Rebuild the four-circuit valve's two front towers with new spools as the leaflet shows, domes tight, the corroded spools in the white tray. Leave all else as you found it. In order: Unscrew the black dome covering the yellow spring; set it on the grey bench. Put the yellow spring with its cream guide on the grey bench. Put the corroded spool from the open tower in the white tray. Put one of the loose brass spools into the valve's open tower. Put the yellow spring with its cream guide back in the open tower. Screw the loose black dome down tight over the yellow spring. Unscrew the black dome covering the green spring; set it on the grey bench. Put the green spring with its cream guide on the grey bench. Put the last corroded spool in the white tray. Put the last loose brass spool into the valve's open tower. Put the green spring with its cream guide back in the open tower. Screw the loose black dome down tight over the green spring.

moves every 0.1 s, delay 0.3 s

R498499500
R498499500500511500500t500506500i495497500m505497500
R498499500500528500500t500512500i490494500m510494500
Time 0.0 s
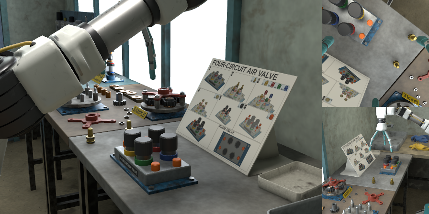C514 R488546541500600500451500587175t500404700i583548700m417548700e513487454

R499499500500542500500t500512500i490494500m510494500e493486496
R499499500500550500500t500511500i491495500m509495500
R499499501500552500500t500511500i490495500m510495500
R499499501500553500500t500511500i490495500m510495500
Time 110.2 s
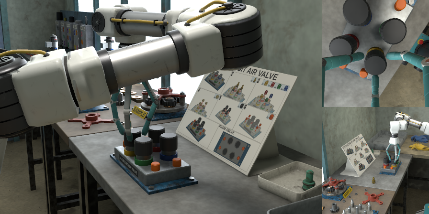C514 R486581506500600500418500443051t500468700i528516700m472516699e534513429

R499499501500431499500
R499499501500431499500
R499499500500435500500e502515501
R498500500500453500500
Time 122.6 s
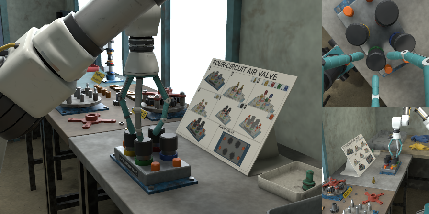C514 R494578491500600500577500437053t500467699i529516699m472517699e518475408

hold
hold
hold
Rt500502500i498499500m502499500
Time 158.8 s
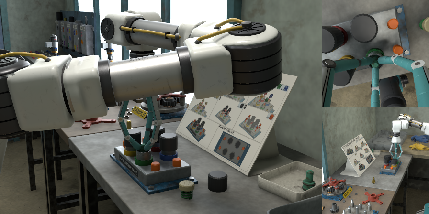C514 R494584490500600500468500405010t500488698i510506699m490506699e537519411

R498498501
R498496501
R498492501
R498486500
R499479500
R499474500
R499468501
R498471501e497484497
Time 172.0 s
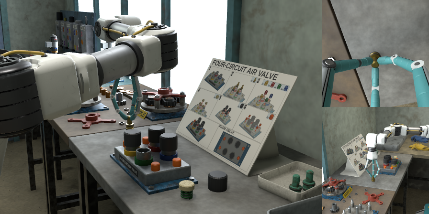C514 R479586575500600500468500405011t500488698i510505698m490506699e500520485

R504469470
R507481456
R509490443
R511495435499500500500
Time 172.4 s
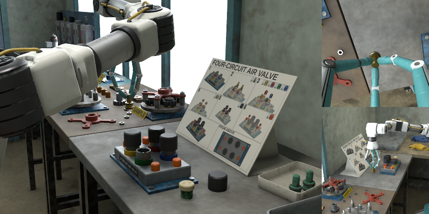C514 R480568572500600500468500405010t500488698i509505698m490506699e501510482

R511498430e544501447
R511499429e540499444
R511499429
R511499430
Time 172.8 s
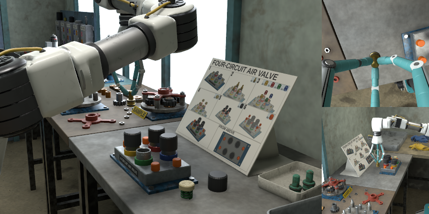C514 R483565554500600501468501405010t500488698i509505699m490506699e516510466

R511499430
R511499431
R511499431e521503438
R510499432
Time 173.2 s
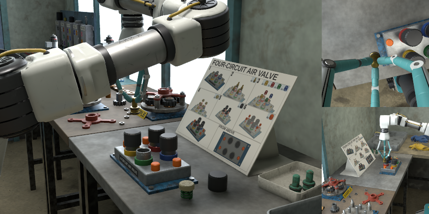C514 R487565530500600501468501405010t500488698i509505699m490506699e528510446

R510499433
R508503441
R506509454
R503516470
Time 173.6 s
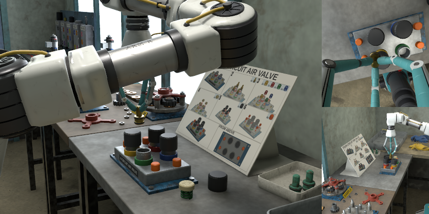C514 R491565506500600501468501405010t500488698i509505699m490506699e534511425

R501522485e504514481
R500521495
R499513499
hold
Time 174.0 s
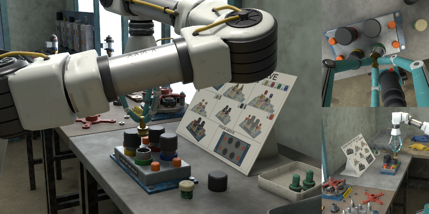C514 R494569491500600500468500405010t500488698i509505699m490506699e536516412

hold
hold
hold
hold
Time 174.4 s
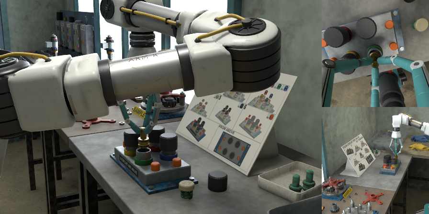C514 R494574490500600500468500405010t500488698i509505699m490506699e537517412

R498499501
R498499502
hold
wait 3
R499503500
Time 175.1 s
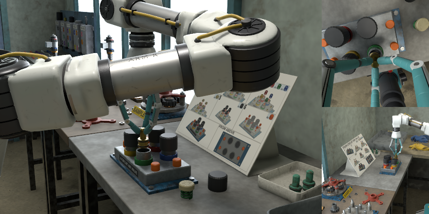C514 R494574491500600500468500405010t500488698i509505699m490506699e537517412

R499507500
R499511500
R498511500
R498512500
R498512500
R499513501
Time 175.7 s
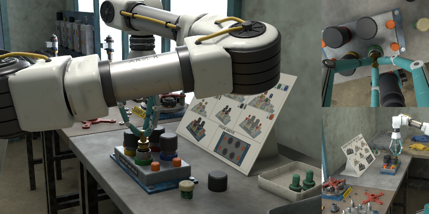C514 R494577491500600500468500405010t500488698i509505699m490506699e537519412

R499513501
R499512501
R498511500
R498510500
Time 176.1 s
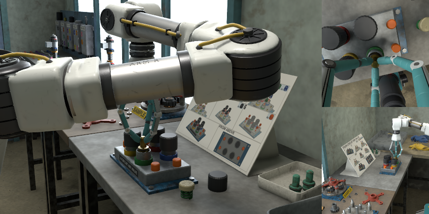C514 R494580490500600500468500405010t500488698i509505699m490506699e537522412

R498509501
hold
hold
R498501501t500513496i481488491m520487490
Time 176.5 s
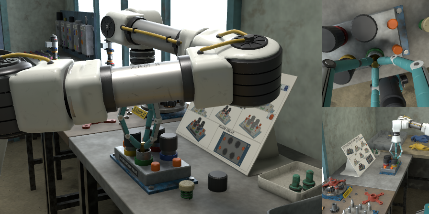C514 R494584490500600500468500405010t500488698i509505699m490506699e538524412

R498500501
R498499501
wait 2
R498500501t500510497i485492494m515491494
Rt500503499i495497498m505497498
Rt500499500i501500500m499500500
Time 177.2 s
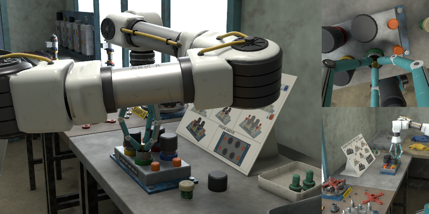C514 R494584490500600500468500405012t500487698i511506699m489506699e538524412

Rt500499500i501500500m499500500
Rt500498500i501501500m499501500
Rt500498500i501501500m498501500
Rt500494500i506504500m495503500
Rt500488501i512507500m490506500
R499499500t500487501i512507500m489507500
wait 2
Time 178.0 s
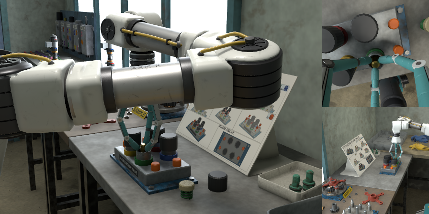C514 R494585491500600500468500405022t500482698i515508699m485508699e538524412

hold
R499497500t500499500
R499486500
R499474500
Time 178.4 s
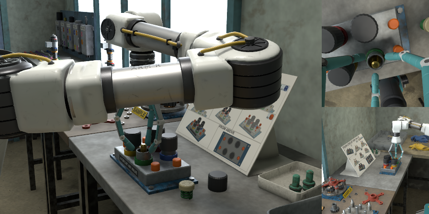C514 R494585491500600500468500405045t500471699i525514699m475514699e538524412

R501469497e498481492
R505471492
R515478482
R525485472
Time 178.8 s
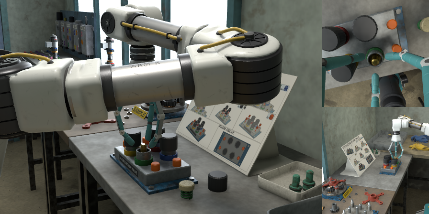C514 R494578490500600500468500405046t500470699i525514699m475514699e537521412

R533492462
R538496456
R539499455e491512438
R537501458e489512442
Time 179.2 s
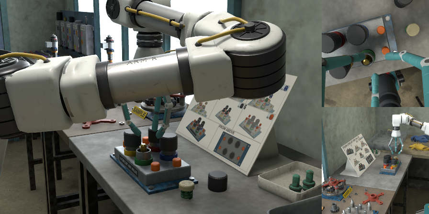C514 R501573482500600500468500405046t500470699i525514699m475514699e537519400

R531507465e489513452
R523516472e490517462
R515530482e492519471
R509540489500500499500
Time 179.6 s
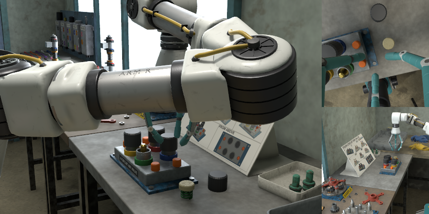C514 R514573468500600500468500405046t500470699i526514699m475514699e533523381

R504542494
R501537498
R499524500
hold
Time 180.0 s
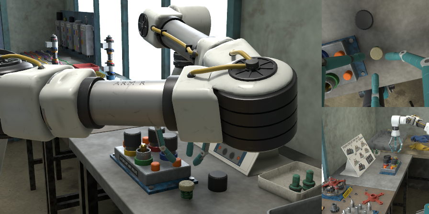C514 R519585463500600500468500405046t500470699i526514699m475514699e531529374

hold
hold
R499499500
hold
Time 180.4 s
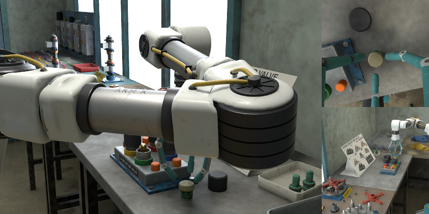C514 R519591462500600500468500405046t500470699i526514699m475514699e531533373

R499505500
R500516500
R500524500
R500524500
R499517500
R498509500
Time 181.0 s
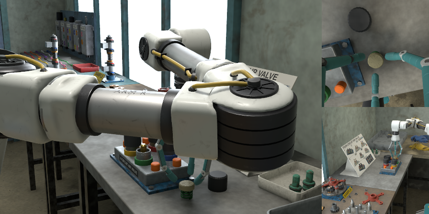C514 R519595462500600500468500405046t500470699i526514699m475514699e531535372

hold
hold
hold
Rt500502500i498500500m501499500
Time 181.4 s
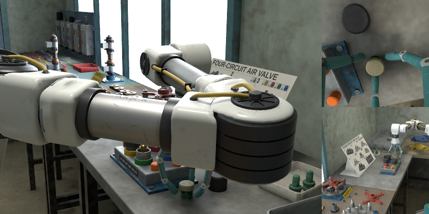C514 R519600462500600500468500405046t500470699i526514699m475514699e531538372

Rt500508500i493497500m506497500
Rt500511500i490495500m509495500
Rt500502500i498498500m503499500
Rt500506498i492495498m508495498
Rt500503500i498498500m502499500
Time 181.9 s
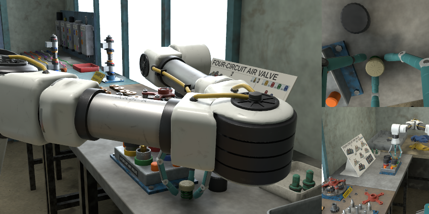C514 R519601462500600500468500405032t500478699i519512699m480511699e531538372

Rt500502500i498499500m502499500
Rt500504499i494497498m506497498
R499497501t500507497i490494496m510494496
R499486501
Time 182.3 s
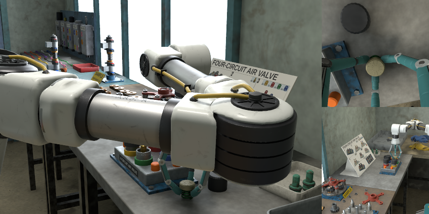C514 R519601462500600500468500405026t500481699i517509699m483510699e531538372

R499472501t500508498i490494497m510494497
R499455500t500507499
R498445501e501472503
R496442503
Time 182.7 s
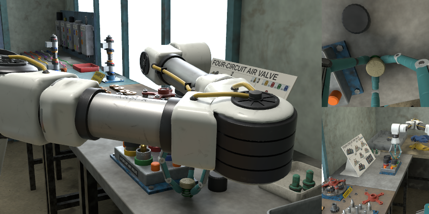C514 R520597462500600500468500405023t500482698i515509698m485509698e531536372

R493446506
R487458513
R480470520
R471482531
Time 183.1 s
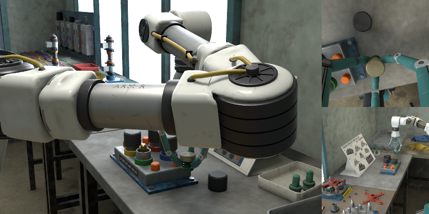C514 R519579463500600501468501405023t500482699i515509698m485509698e532527375

R463491540e511488547
R457496546e510487555
R456499547e507488558
R459502544e504492555
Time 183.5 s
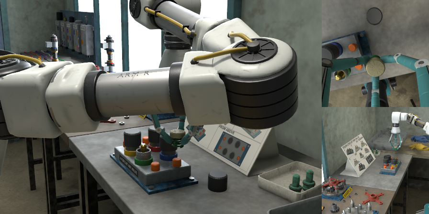C514 R511572472500600500468500405023t500482699i515509698m485509698e535521387

R465506537e502497546
R475512526i489495497
R485515515
R492512506
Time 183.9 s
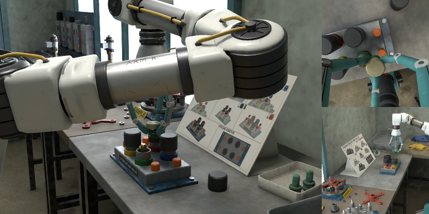C514 R497572487501600500468500405023t500482699i515509698m485509698e537517407

R496506502
hold
hold
hold
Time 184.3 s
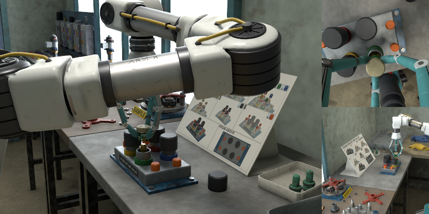C514 R494577490500600500468500405023t500482699i515509699m484509698e537519412

R499503500
R499507500
R499510500
R498510501
R498511501
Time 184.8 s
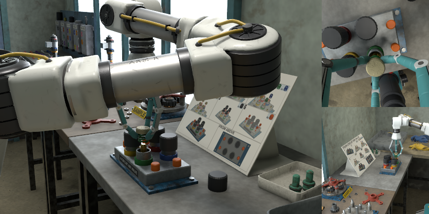C514 R494578490500600500468500405023t500482699i515509699m484509698e537520412

R498511501
R499511500
R499510500
R499507500
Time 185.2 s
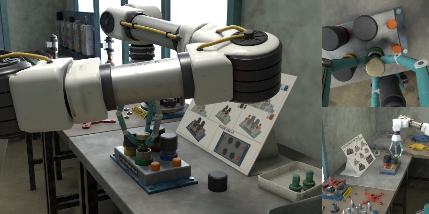C514 R494582491500600500468500405023t500482699i515509699m484509698e538522412

hold
Rt500507498m511495497
hold
hold
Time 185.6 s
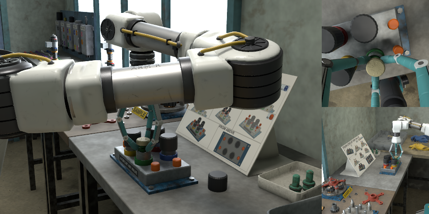C514 R494585490500600500468500405023t500482699i515509699m484509698e538524412

Rt500504499i495497498m505497498
Rt500500501i499500500m500499500
Rt500499500i501501500m499500500
Rt500498500i501501500m499501500
Rt500498499i502501500m498501500
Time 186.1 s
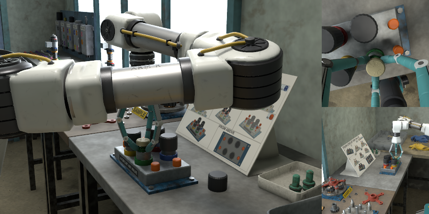C514 R494585490500600500468500405023t500482699i515509699m484509699e538524412

Rt500497500i502501500m498502500
Rt500492500i508504500m492504500
Rt500488500i512507500m489506500
Rt500489500
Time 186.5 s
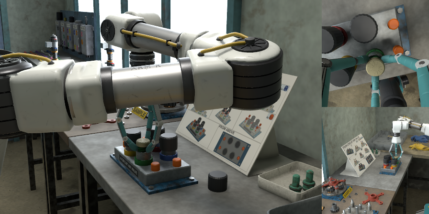C514 R494585490500600500468500405028t500479699i517510699m482510699e538525412

hold
Rt500498501i502501501m498501501
hold
R498491501
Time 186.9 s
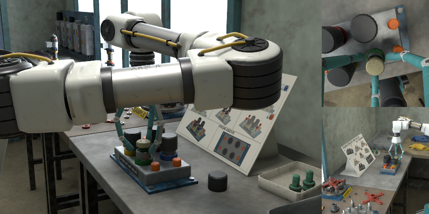C514 R494585490500600500468500405054t500466699i528517699m471516699e538525412

R498478501
R502468499500499500500
R508466497500498500500e498483489
R521474492500496500500e498489480
R536483487500494500500
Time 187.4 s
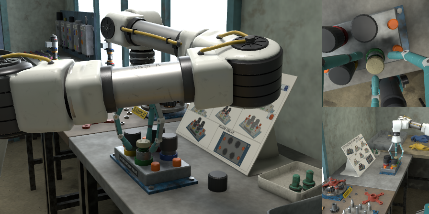C514 R494581491500600500468500405056t500465700i530518700m470517700e537521412

R550491482499493500500
R560495478499492500500
R564498476500491500500
R565499476500491499500
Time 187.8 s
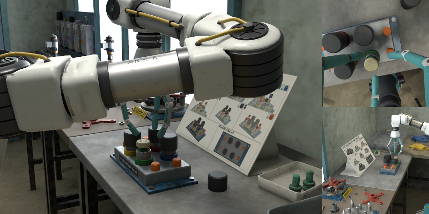C514 R502573488500600500473500404056t500465700i530518700m470517700e537519403

R560502478500492499500e496512468
R550507481499493499500e496510475
R538519486500493499500
R526533491500493499500
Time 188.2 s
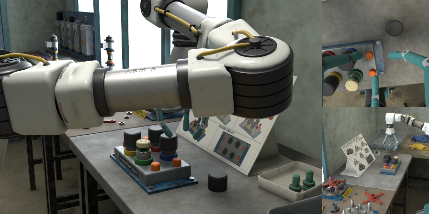C514 R524573480499600500482500402056t500465700i530518700m470517700e536524391

R515543494500494499500
R507544497500495499500
R501533499
R498519500
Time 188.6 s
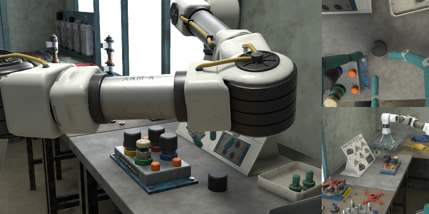C514 R537580475499600500490500400056t500465700i530518700m470517700e535530386

R498507501
hold
hold
hold
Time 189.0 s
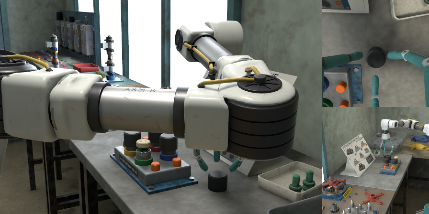C514 R538591474500600500494500400056t500465700i530518700m470517700e535535384

R500508500
R501516499
R501519499
R500516499
hold
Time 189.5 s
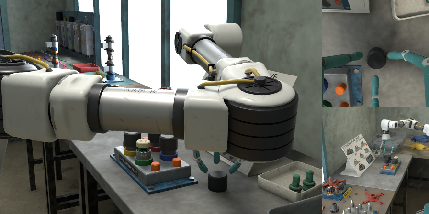C514 R538593474500600500494500400056t500465700i530518700m470517700e535536384

hold
hold
hold
Rt500503500i497498500m503498500
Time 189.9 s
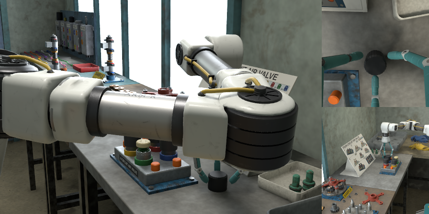C514 R539598474500600500494500400056t500465700i530518700m470517700e535538383

Rt500506500i495497500m505497500
Ri495497500m505497500
Rt500506500i495497500m505497500
Rt500504499i495497499m505497499
Rt500510497i488493496m512493496
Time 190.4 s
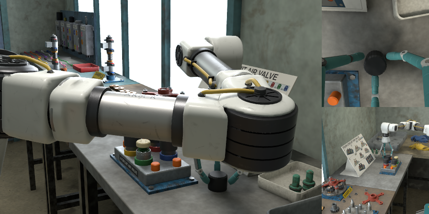C514 R539598474500600500494500400046t500471700i525515700m474514700e535538383

Rt500515495i481489493m519489493
Rt500517495i479487492m522488492
R499497501t500516496m521488493
R499487501e500491499
R499473501
